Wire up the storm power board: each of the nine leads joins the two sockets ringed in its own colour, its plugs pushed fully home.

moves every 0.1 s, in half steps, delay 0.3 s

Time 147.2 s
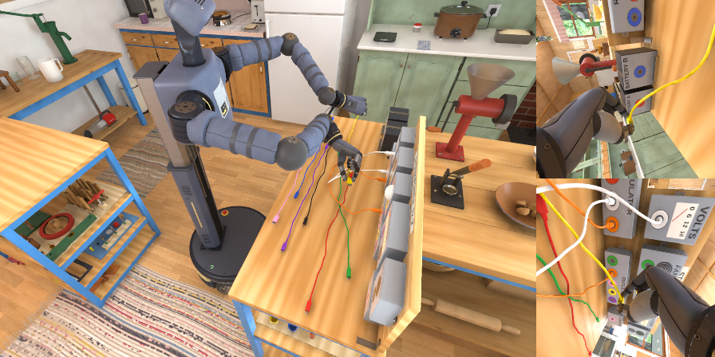C545 R562674421491557419599500489004t515532625i516560626m507545562r490543555l478542551e510622393 L595674525550557565421501561004t515466624i516439626m506455563r490457556l478459551e516610572

R492484508500462500500 L445482467500526500500t501488496i502512496e484484524
R494484510500462500500 L445482467500526500500t501491497i501509497e484486524
R494484510500464502500 L450484471500526500500m500500501e484488522
R494486510500464502500 L456484473500524500500t501491498e486488518
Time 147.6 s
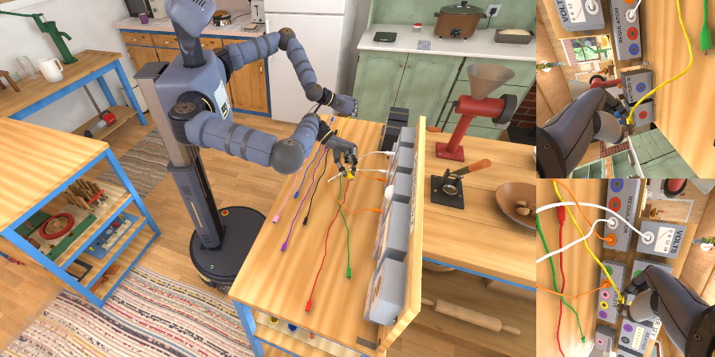C545 R562670423514557419599500517004t515533625i516560626m507545563r490543556l478542551e506618385 L583670518562557554434501575004t515466624i515440626m506455562r490457556l478459551e512606578

R496484508502462500500 L460486475500520500500
R494486508502462500500 L466488479500518500500
R496490504500476500500 L478492486500512500500
R498496502500490500500 L492496496r500500501
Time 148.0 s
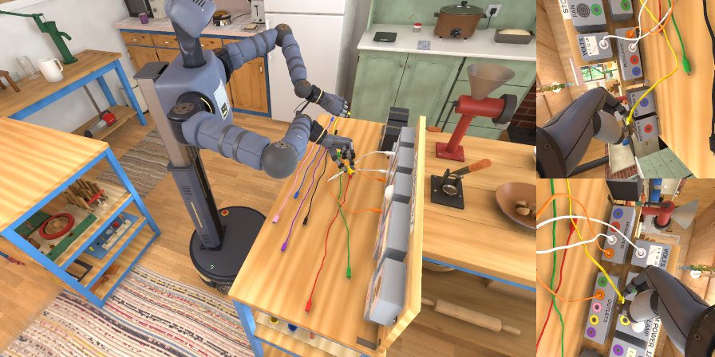C545 R561666426536557426590500543004t515533625i516560626m507545563r490543556l478542551e501613377 L573666511571557541450501587004t515466624i515439626m506455563r490457556l478459551e509603583

hold
hold
hold
hold
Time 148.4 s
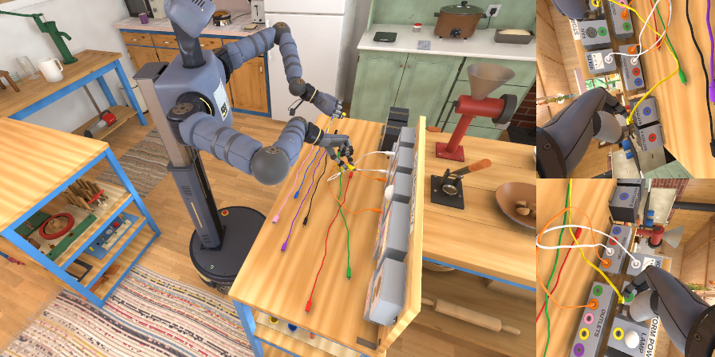C545 R561664427549557434580500559004t515533625i516560626m507545563r490543556l478542551e496611371 L568664507575557534458501591004t515466625i515439626m506455563r490457556l478459551e508603585

hold
R498500498
hold
hold
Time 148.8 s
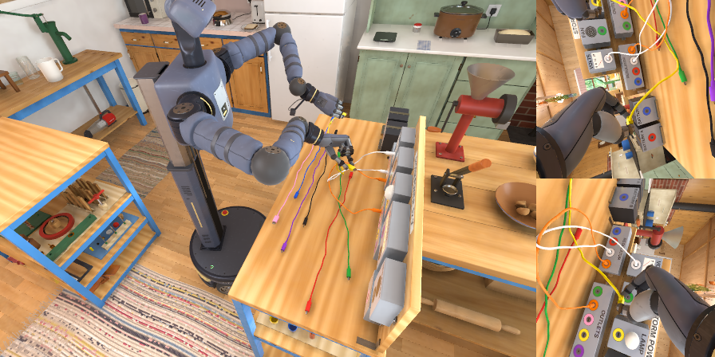C545 R561664427549557434580500560004t515533625i516560626m507545563r490543556l478542551e496611370 L568664507575557534458501591004t515466625i515439626m506455563r490457557l478459551e508602585

hold
B501500493
B504500478
R500500498 L500500496 B506500459
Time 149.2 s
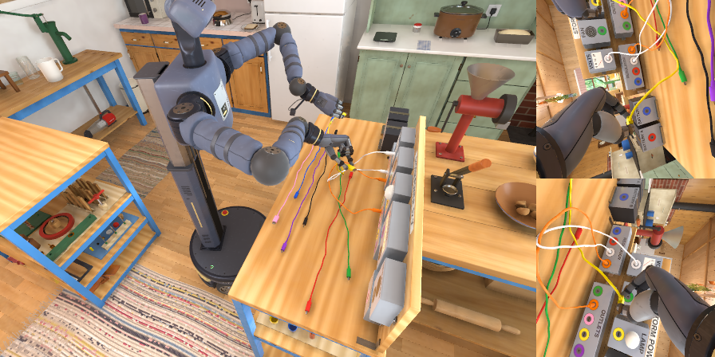C545 R561664427549557434580500559004t515533625i516560626m507545563r490543556l478542551e496611370 L568664507575557535458501591004t515466625i515439626m506455563r490457557l478459551e508602585

B508500445
B510499437
R497500494 L500500496 B511499435
Re502492502 B509499440
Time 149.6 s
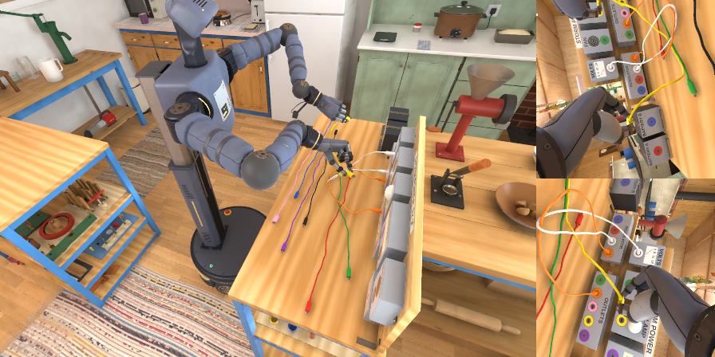C545 R558664416543557430585500553004t515533625i516560626m507545563r490543556l478542551e491611366 L571664495577557528465501594004t515466625i515439626m506455563r490457557l478459551e515603579

B507500451
R499498504 B505500467
R500498506 L497498505 B503500484
R502498506 L500498506
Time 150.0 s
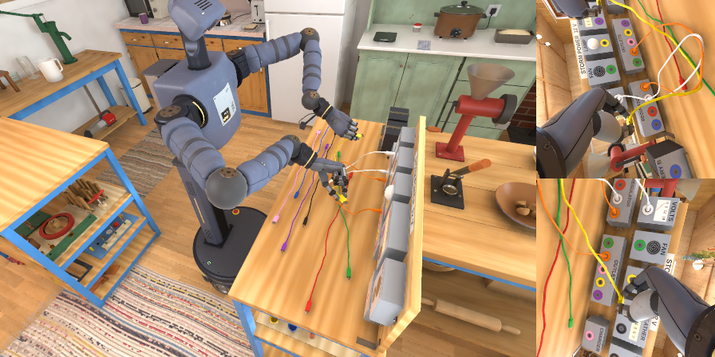C545 R547665390530558424593500536004t515533625i516560626m507545563r490543556l478542551e471611354 L576664465581557514483501599004t515467625i515439626m506455563r490457557l478459551e536603558

hold
hold
hold
Rt500510497
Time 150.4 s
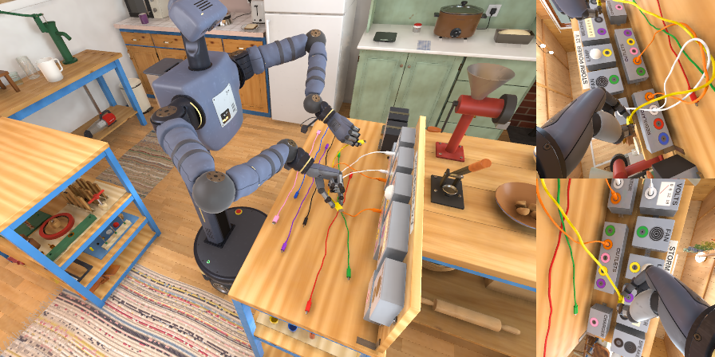C545 R544664385526558423595500532004t515533625i516560626m507545563r490543556l478542551e465611351 L576664459582557510487501599004t515467625i515439626m506455563r490457557l478459551e542603551

hold
hold
R499498503500484500500 L490498482500510500500
R499496503500470500500 L481496462500520500500
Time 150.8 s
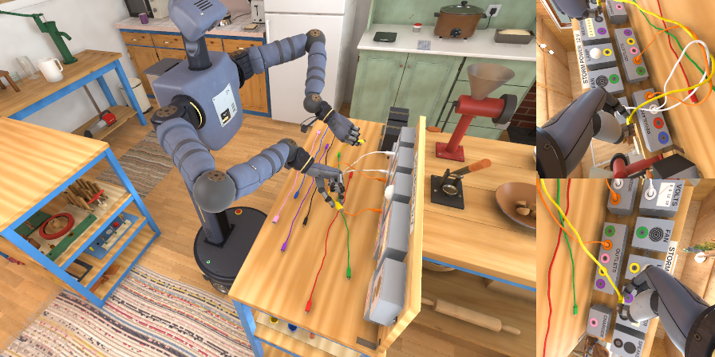C545 R544664385526557422595500532004t514533625i516560626m507545563r490543556l478542551e465611351 L576664459582557510487501599004t515467625i515439626m506455563r490457557l478459551e542603551

R498496501500464500500t501511497i502489496 L476494447500526500500
R497498499500462500500 L474494443500528500500
R498500501500462500500i501489496 L474496443500530500500e506488473
R501500502500462500500 L475498445500530500500
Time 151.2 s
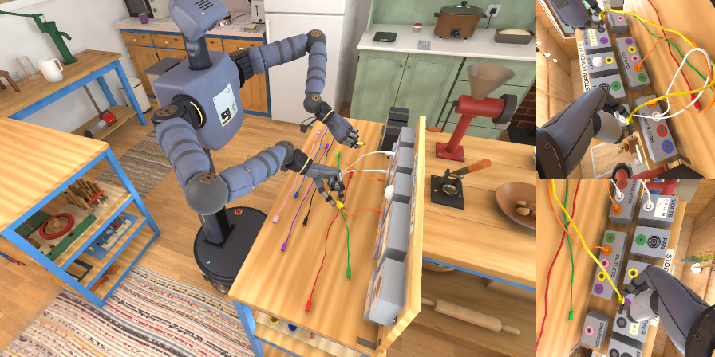C545 R545664386537557427589500545004t514533624i516560626m507545563r490543556l478542551e461610348 L573664454582557502497501600004t515467625i515439626m506455563r490457557l478459551e542602550

R501502502500462500500t501510497i501490497 L477504444501530502500
R502504499502464499500t501512497i501488497 L480512441501530502500
R506508498502464499500t501510497i501490497m500500499l501500499 L490532444500526500500t502490497i501508498
R508516499501462502500i501489497 L500554451500522500500
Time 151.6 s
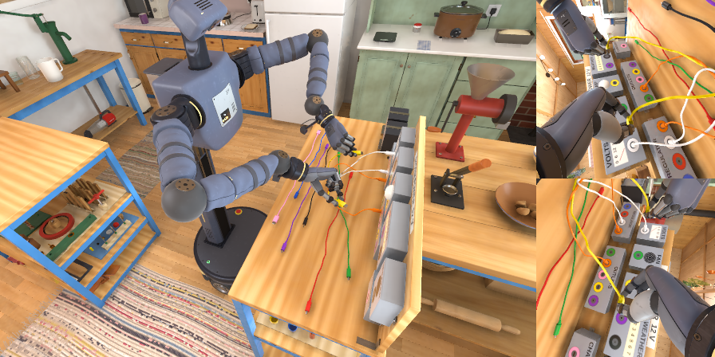C545 R545664386556557440573500568004t514533624i516560626m507545563r490543556l478542551e450609344 L568663441581557485519500598004t515467625i515439626m506455563r490457557l478459551e544601545

R512528498501462502500 L512568466500514500500t502488496i502510497r500500499
R518540496500464500500m500500501 L523574480t501490497
R523566492500474500500l500500501 L525576487t501491497i501510497
R530586490500486500500 L528572488e499556485
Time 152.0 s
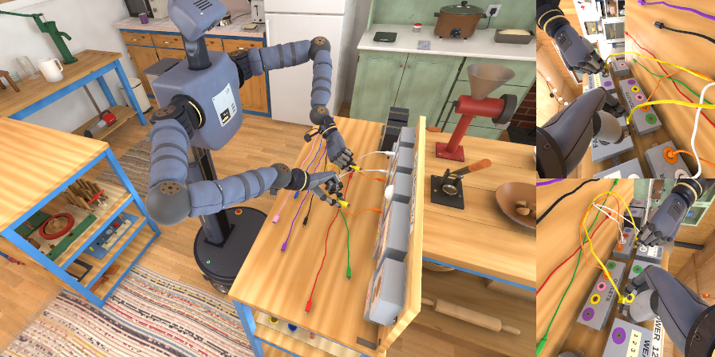C545 R547666387570557457552500586004t514533624i515560626m507545563r490543556l478542551e443609341 L566671429576557471536500593004t515466624i515438626m506455563r490457557l478459551e546605537

R535590486 L533558487
R539580485502498499500t501510497i502488496 L539544485
R545558483t501512496i502486495 L539528485
R547536482t502514496i503485495m500500499 L537518485
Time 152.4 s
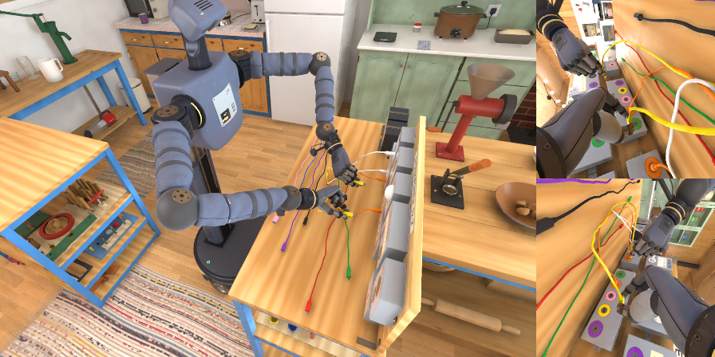C545 R553681385576557469537501593004t514533624i515560626m507545563r490543557l478542551e445615342 L572687426576558470537500593004t515466624i515439626m506455563r490457556l478459551e546619533

R543518483t502516495i503484494l500500499 L532510489
R533510487t501511497i502489497r500501499 L525506492
R518504492t501510498i501490497 L513502496
R506500498m500500501l501500500
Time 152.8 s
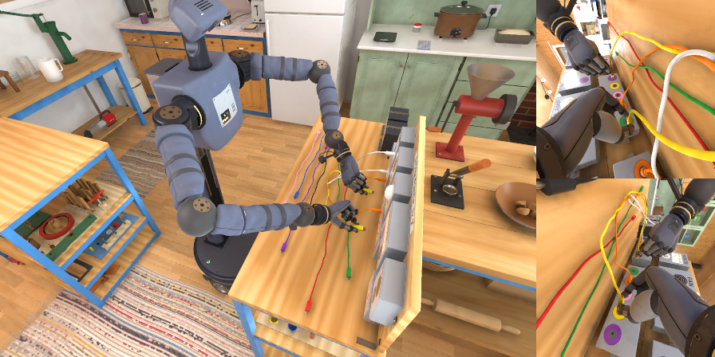C545 R563693381576557470537500593004t514533624i516559626m507545563r490543557l478542552e452626346 L580693422576557470537500593004t515466624i515439626m506455563r490457556l478459551e546625529

hold
Rr500499501
hold
R504500499504506499500
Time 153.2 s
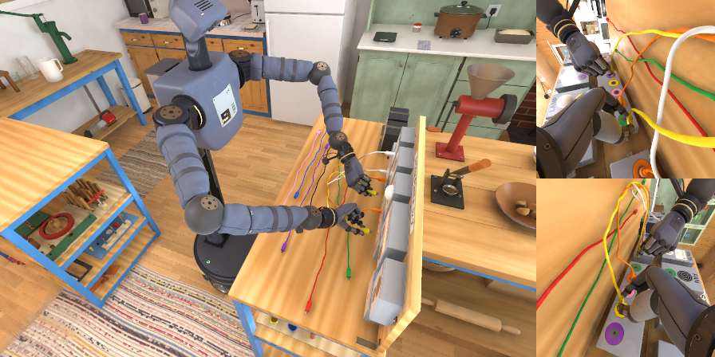C545 R566694380576557470537500593004t513533625i516560626m507545563r490543556l478542551e456627347 L583694421576557470537500593004t515466624i515439626m506455563r490457556l478459551e546626527

R509498497508510497500
R509498497512512498500
R509498497512512498500
R511498496506508498500
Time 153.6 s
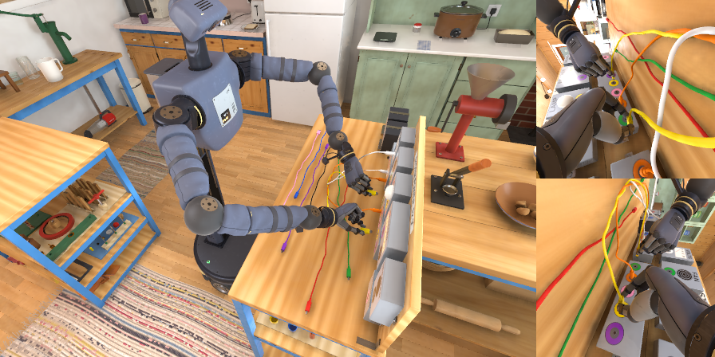C545 R567694380576558469539498592004t513533625i516560626m507545564r490543557l479542551e456628348 L583694421576557470537500593004t515466624i515439626m506455563r490457556l478459551e546626527

R513498496
R513498496
R513500496
R511500494
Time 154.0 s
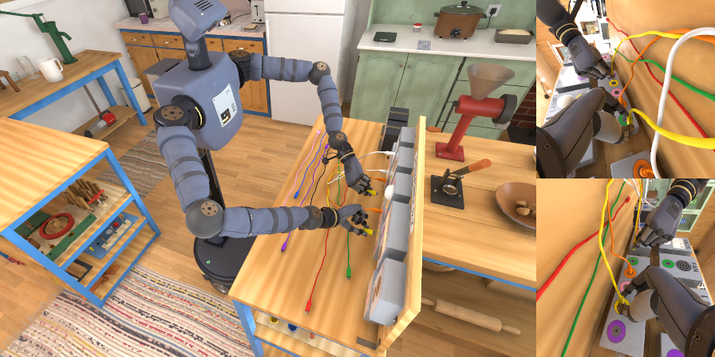C545 R569693379574559467545492589004t513533625i516560626m507545564r490542557l479542551e455632348 L583694421576557470537500593004t515466624i515439626m506455563r490457556l478459551e546626527

R510498492
Rt501512496i501488496
Rt501514495i502487495r499501499
R506502494t501516495i502485495m500500499
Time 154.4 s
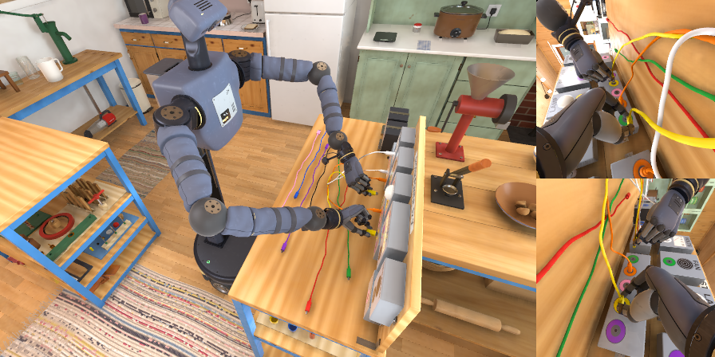C545 R571693378574559468545492589004t514532625i516560626m507545564r490542557l479542551e457632349 L583694421576557470537500593004t515466624i515439626m506455563r490457556l478459551e546626527

Rt502517494i503483494
Rt501519494i503482494
Ri503481493
R508500493t503528488i505472487m500500501
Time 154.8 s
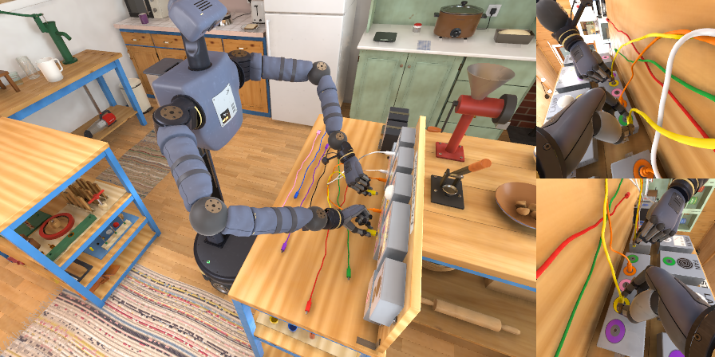C545 R572693378574559468545492589004t514533624i516559626m507545563r490543556l478542551e458632349 L583694421576557470537500593004t515466624i515439626m506455563r490457556l478459551e546626527

R510502492t503532486i506468484
R511502490
R513502489m500501499
R513502489
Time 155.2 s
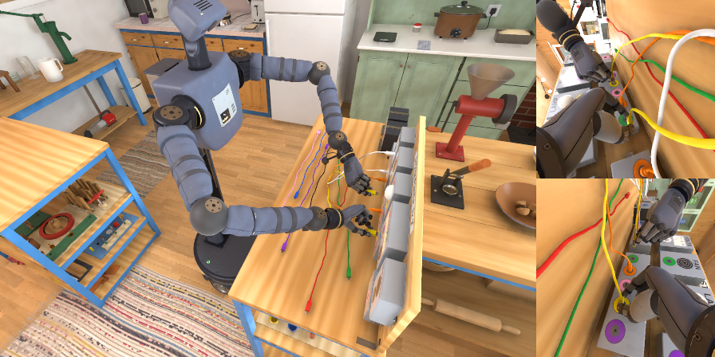C545 R572693378574559468545492589003t515534624i516559626m507545563r490543556l478542551e458632349 L583694421576557470537500593004t515466624i515439626m506455563r490457556l478459551e546626527

hold
hold
R515500489
R518500485
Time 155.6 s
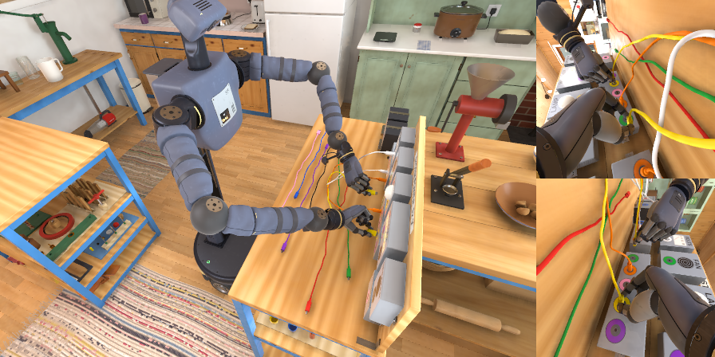C545 R572693377574559468545492589003t514534624i517559626m507546562r490543556l478542551e459632350 L582693422576557470537500593004t515466624i515439626m506455563r490457556l478459551e546626527

hold
hold
hold
R514504487
hold
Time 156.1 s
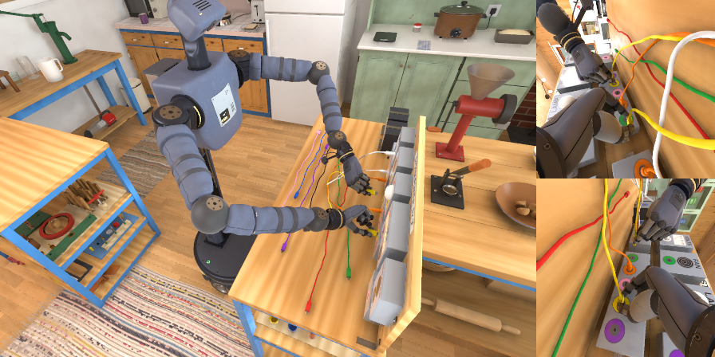C545 R573693377574559468545491589003t515534624i517559626m507546562r490543556l478542551e459631350 L582693422576557470537500593004t515466624i515439626m506455563r490457556l478459551e546626527

R518504483
R520504483
R520504483
Rt505531487i505468484
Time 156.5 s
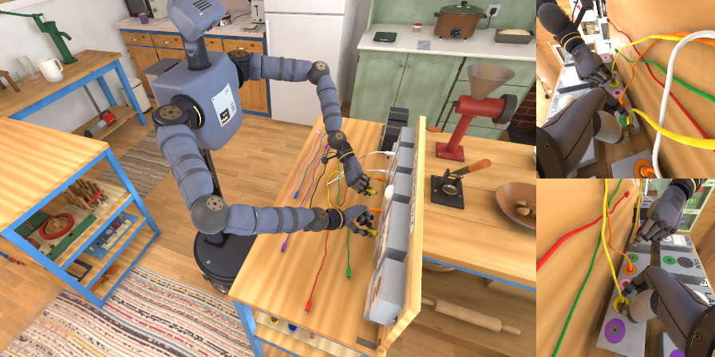C545 R573693377574559468545491589003t515534624i517559626m507546562r490543556l478542551e459631350 L582693422576557470537500593004t515466624i515439626m506455563r490457556l478459551e546626527

hold
Lt500491497
hold
R508502491
R503502495
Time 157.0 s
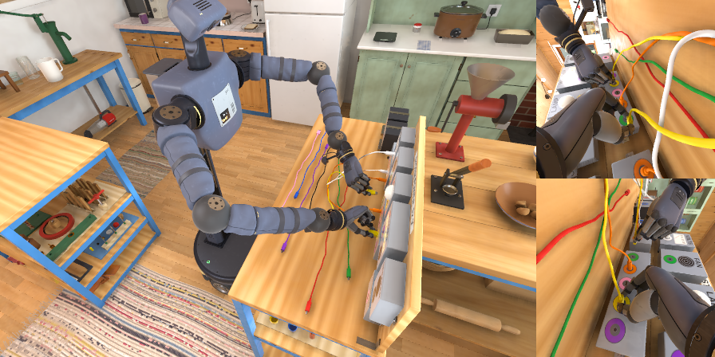C545 R574693377574559468545491589003t514534624i517559626m507546562r490543556l478542551e460631350 L582693422576557470537500593004t515466624i515439626m506455563r490457556l478459551e546626527

R499500498
R496500501
R496500501
Rt505529488i505471486
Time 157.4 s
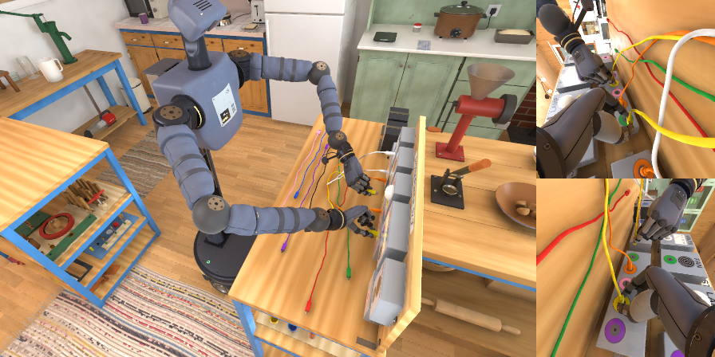C545 R573693377574559468545492589003t514533624i516558626m507546562r490543556l478542551e459631350 L583694421576557470537500593004t514466624i515439626m506455563r490457556l478459551e546626527

Rt503521493i503479492r500500499
R498498501t504522492i504478491
R498498501t503518494i503482493
Rt501506498i501493498r500501500
Rt500499500i500501500r500500501 L498500501
Rt500498500i500502500
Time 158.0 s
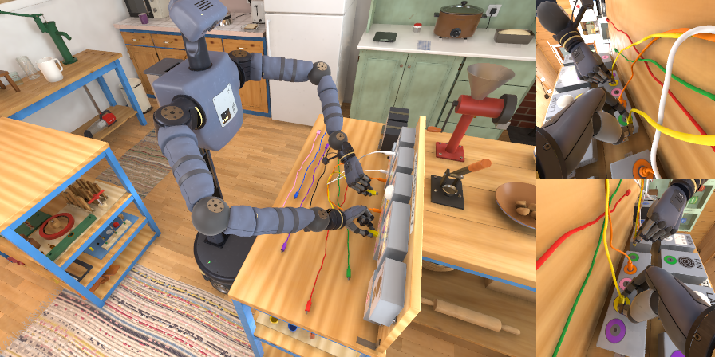C545 R573694377574558467545492589004t513533624i515559626m507546562r490543556l478542551e459632350 L583694421576557470537500593004t514466624i515439626m506455563r490457556l478459551e546626527

Rt500497500i500503500
Rt501496500i500503500r500500499
Rt502494500i500508499m500499505r500499502l500498504
Ri500506499m500498507r500497504l500499503
Rt501498500m500497506r500498506l501498506
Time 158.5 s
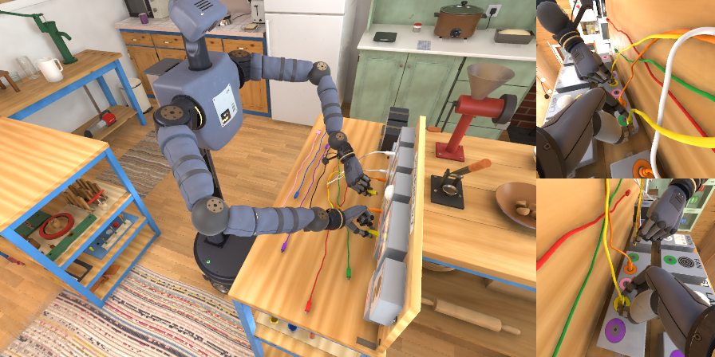C545 R573693377574558467545492589008t513530624i515562626m507546562r490543557l478542551e459632350 L583694421576557470537500593004t514466624i515439626m506455563r490457556l478459551e546626527

Rm499500506l500500503
R496498501m499500505r500500502l500500503 L496498501
R478494510m500501503r500500502l500500502 L474492511
R457486517m500500502r500500502 L450482519
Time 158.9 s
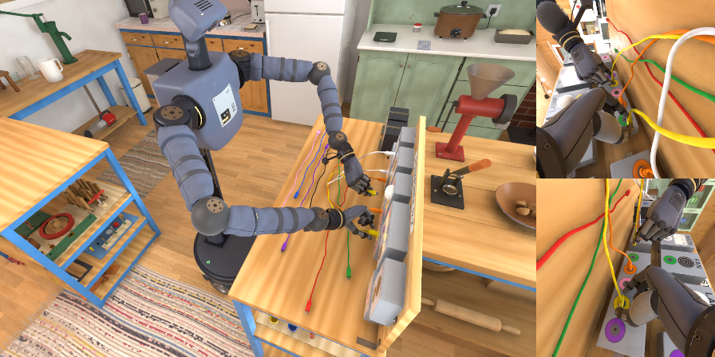C545 R573693377574558467545492589016t514525625i516569625m507543569r490541561l478540555e459632350 L583694421576557470537500593004t514466624i515439626m506455563r490457556l478459551e546626527

R439474512r500500502 L433464527
R432458504500498500500r500500502l501500501 L429444528e503452533
R440444486498498501500 L437426526t502490497e503436527
R450438471496496501500l500499501e472462486 L448418520t502488497i502512497e501428523
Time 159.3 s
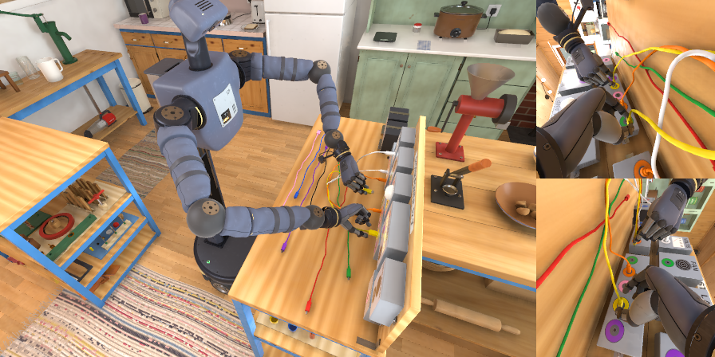C545 R568692379574558467545492589016t514525625i516569625m506543573r490541564l478540558e455631348 L577692423576558470537500593004t514466624i515439626m506455563r490457556l478459551e546625530

R455436460496496501500e451426481 L451416506t502487496i502514496e498428507
R451434455496494501500e455400486 L454420488t502485495i502516495e499430490
R450438452496496501500i499499500 L459440453t502487496i502514495e501450453
R447448448497496503500l501500500 L467464420t502491498i502509497e501472417
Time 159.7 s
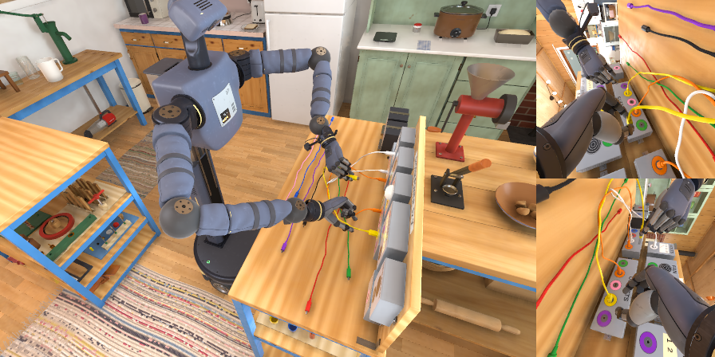C545 R556681377575558467544494589016t514525625i516569625m506543574r490540566l479539559e443623342 L564678429576557470537500593004t515466624i515439626m506455563r490457556l478459551e546613536

R445454445497494503500 L475476403e498482399
R450460441494494502500 L479480400500502500500e492484401
R471472438494496502500e465466503 L486484401t501490497i501510497e485486406
R498480439496496501500e492486503 L500486407t501488496i501512496
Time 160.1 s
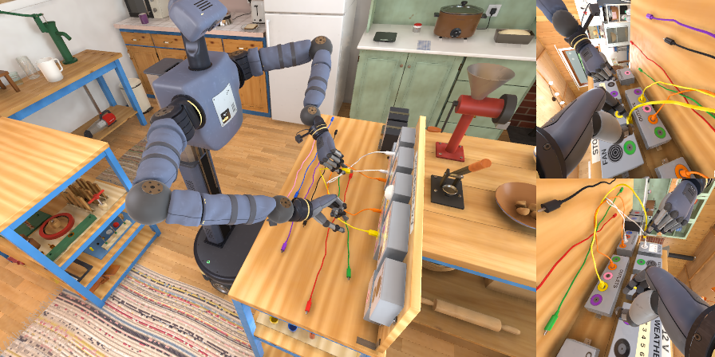C545 R545668367575558468541496591016t514525625i515569625m506543574r490540566l478539560e432604340 L555665420576557470537500593004t515466624i515439626m506455563r490457556l478459551e546602527

R531498454e525508500 L532498428t502486496i502513496
R552510467e546520499 L559510450t502485495i502515495
R556516479e549522500 L568518471t502483494i502517494
R549512483e543518502 L561516479t502482493i502518493
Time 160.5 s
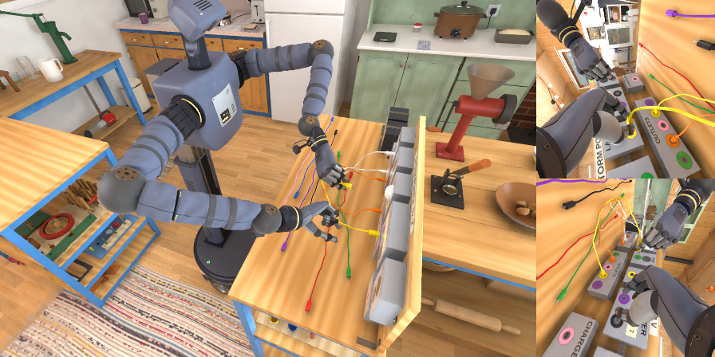C545 R538661354576557470537499593016t514525625i515569625m506543574r490540566l479539560e424596340 L552661399576557470537500593004t515466624i516439626m506455563r490457556l478459551e543599506

R536508488e535514503 L545510485t502484495i503516495m500500499
R524506490e528510503 L532508487t502490497i502511497
R513502494e513504502 L515504493t501492498i501509498
Re502506499 Lm500500501
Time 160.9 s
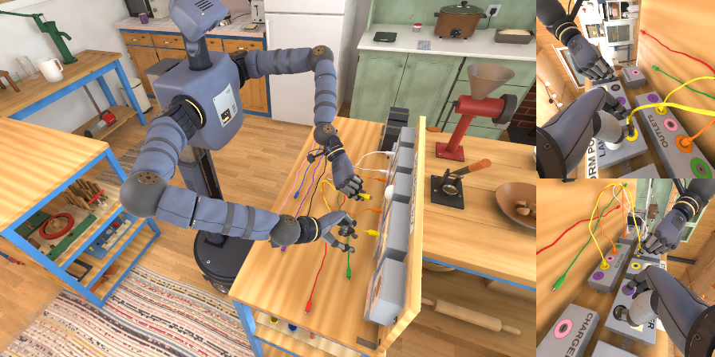C545 R549664349576558470537500593016t514525625i515569625m506543574r490540566l479539560e434600340 L565664390576558469538500593003t515465624i515439626m506455563r490457556l478459551e542601500

hold
Lt501491497
hold
R500500500 L500500500
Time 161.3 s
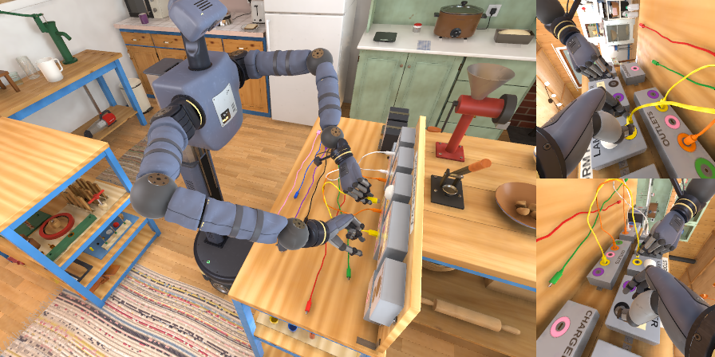C545 R553665347576557470537500593016t514525625i515569625m506543574r490540566l479539560e437602341 L569665388576557469538500593004t515466624i515439626m506455562r490457556l478459551e541602498

hold
L508498499499502504500
L520496495498504511500
L525496494498504511500
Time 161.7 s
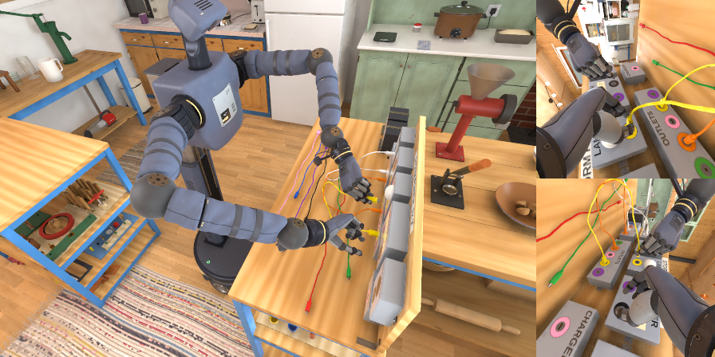C545 R553665347576557470537500593016t514525625i515569625m506543574r490540566l479539560e437602341 L569665389576557469538500593004t515466624i515439626m506455563r490457556l478459551e541602498

L520498495500502506500
L513498496
L513498494
L513500496
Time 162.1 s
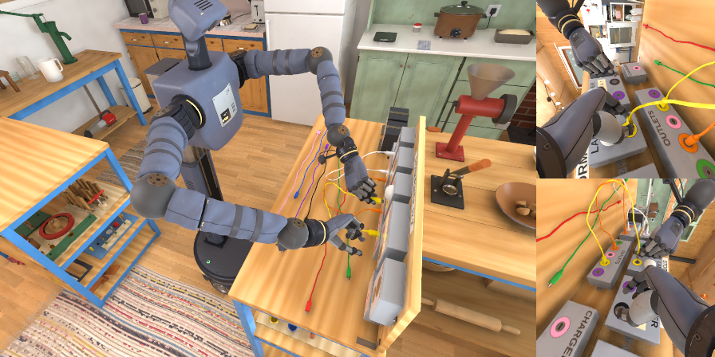C545 R553665347576557470537500593016t514525625i515569625m506543574r490540566l479539560e437602341 L573665388572561467539503592004t515466624i515439626m506455563r490457556l478459551e541601497

L513500500
L513500500i502511497
Lt500489497i502513496
L509502501500500500500t500487496i502514495
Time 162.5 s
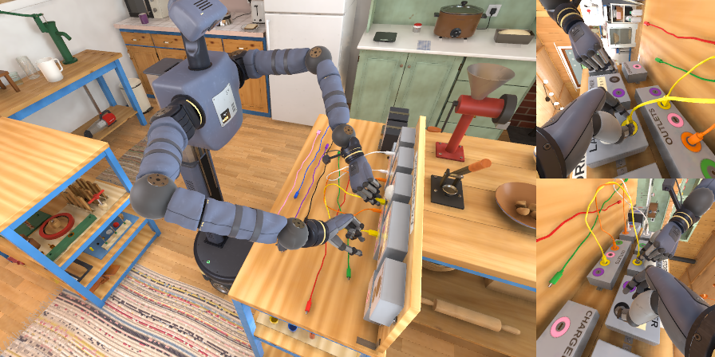C545 R553665347576557470537500593016t514525625i515569625m506543574r490540566l479539560e437602341 L575665386571562467540503592004t516466624i515439626m506455563r490457556l478459551e540600495

Lt500485495i502516494
Lt500483494i503517494m500500499
Lt500481493i503519493
L508502499t502472488i505528488m501500500
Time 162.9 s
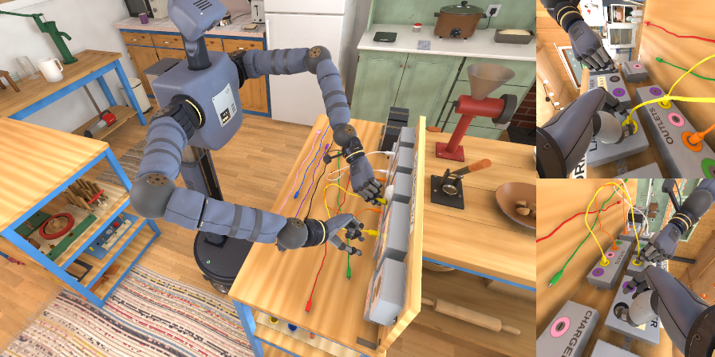C545 R552665347576557470537500593016t514525625i515569625m506543574r490540566l479539560e437602341 L575665386571562466540503591004t516466624i515439626m506455563r490457556l478459551e539599494

L511504501t503469486i506531485
L513504500
L515504499m499500500
hold
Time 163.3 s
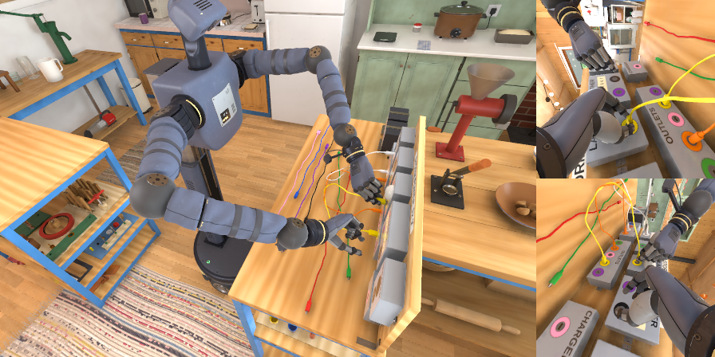C545 R553665347576557470537500593016t514525625i515569625m506543574r490540566l479539560e437602341 L576665386571562466540504591003t516465624i515440626m507455563r490457556l478459551e539599494

hold
L515502501
L519502500
L523502499
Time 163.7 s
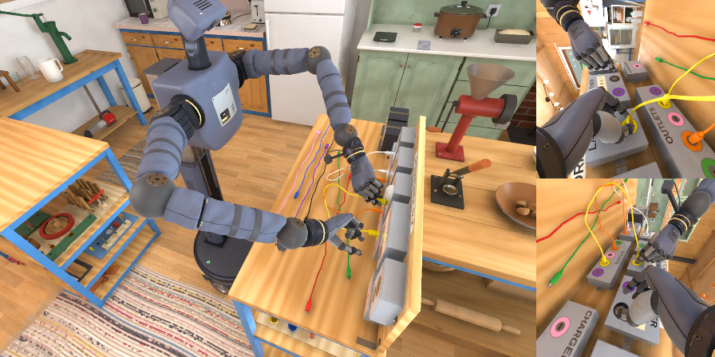C545 R552665347576557470537500593016t514525625i515569625m506543574r490540566l479539560e437602341 L576665386570562466541504591002t516465624i516439626m506455563r490457556l478459551e539599494

L523504499
hold
hold
hold
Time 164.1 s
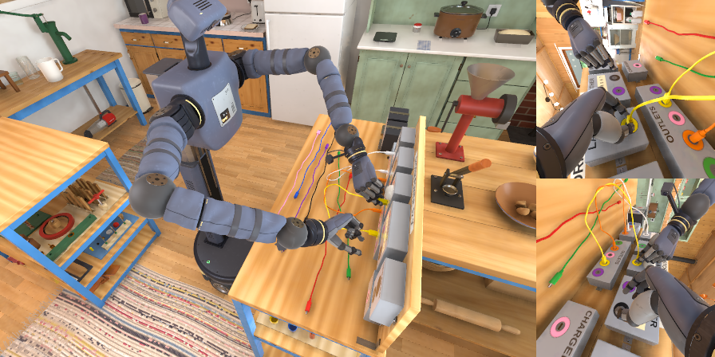C545 R552665347576557470537500593016t514525625i515569625m506543574r490540566l479539560e437602341 L577665386570562466541504591002t516465624i516439626m506455563r490457556l478459551e539599493

L511502502
L505502503
L501500502
L496500501
L496500501
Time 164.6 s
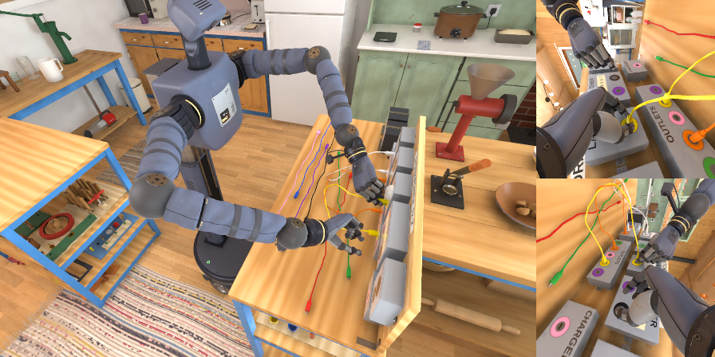C545 R552665347576557470537500593016t514525625i515569625m506543574r490540566l479539560e437602341 L577665386570562466541503591002t516465624i516439626m506455563r490457556l478459551e539599493

Lt502473488i505528487
Lt500481493i503521492m500499499r499500499l500499499
Lt500486496i502516495
Li503516495
hold
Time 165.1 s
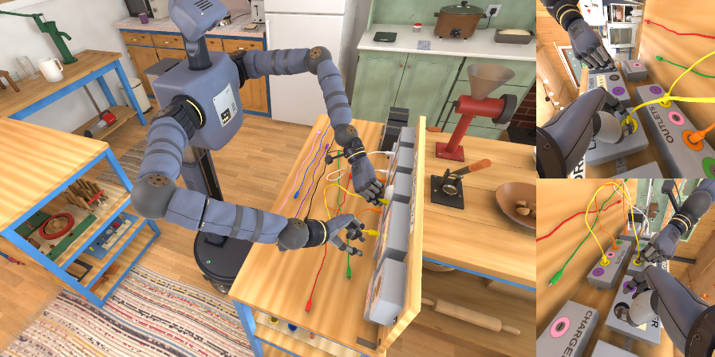C545 R553665347576557470537500593016t514525625i515569625m506543574r490540566l479539560e437602341 L577665386571562467540503592003t515465624i515439626m506455562r490457556l478458550e539599494

Lt501485495l500500501
L497500503
hold
Lt501484494i502518493
Lt502481493i503521492m500501501
Lt502478491i504524490
Rt501502500i501498500 Lt502486495i503516495
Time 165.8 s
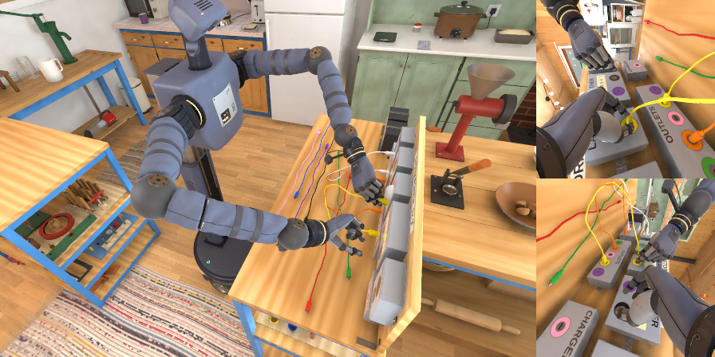C545 R553665347576557470537500593016t514525625i515569625m506543574r490540566l479539560e437602341 L577665386571562467540503592004t514465624i516439626m506454562r489457555l477458551e539600494

Rt501510498i501491498m500500499r500500499l500500499 Lt500498499i500503499m500499499
Rt500502500i500498500m500501500r500499500l500501500 Lt500502500i500499500
Rt501510498i501491498m500500499r500500499l500500499 Lt500503500i499498500
Rt500497501i500502501m500500501r500500501l500500501 Lt500503500i499497500
